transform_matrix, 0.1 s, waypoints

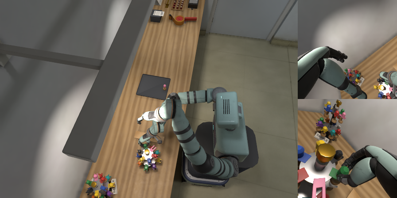R 545 111 227, -5 23 -97, 98 22 0, 15, tips 13 23 104, 18 52 105, 4 51 106. L 487 113 641, 0 0 -100, -100 0 0, 81, tips 13 10 103, 18 -89 104, 3 -90 105. Base. Camera 405 470 1498, 11 -49 -87, -99 -11 -6
right matrix: -0.209 0.977 -0.053 0.545 0.949 0.215 0.232 0.111 0.238 -0.002 -0.971 0.227; gripper: 0.015; thumb: 0.013 0.023 0.104; index: 0.018 0.052 0.105; middle: 0.004 0.051 0.106
left matrix: 0.000 -1.000 0.001 0.487 -1.000 0.000 0.000 0.113 0.000 -0.001 -1.000 0.641; gripper: 0.081; thumb: 0.013 0.010 0.103; index: 0.018 -0.089 0.104; middle: 0.003 -0.090 0.105
base: 0.000 0.000 0.000

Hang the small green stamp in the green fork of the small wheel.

right matrix: -0.405 0.908 -0.104 0.554 0.881 0.418 0.219 0.116 0.243 -0.003 -0.970 0.227; gripper: 0.001; thumb: 0.014 0.034 0.101; index: 0.017 0.047 0.104; middle: 0.003 0.048 0.105
left matrix: 0.001 -1.000 -0.001 0.487 -1.000 -0.001 0.000 0.113 0.000 0.001 -1.000 0.641
